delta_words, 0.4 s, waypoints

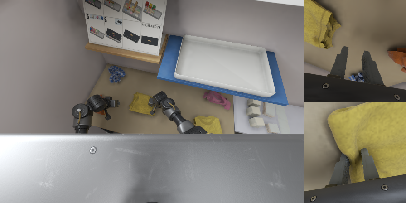R 13 839 368, -17 97 17, -96 -20 18, 23. L -255 742 346, 17 89 41, -99 16 7, 26. Base. Head 0 64. Camera 1617, 0 90 44, 100 0 0

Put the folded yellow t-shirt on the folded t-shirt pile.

R left 3 down 1 tipaway 0 close 5 L right 0 B500500500 E500500
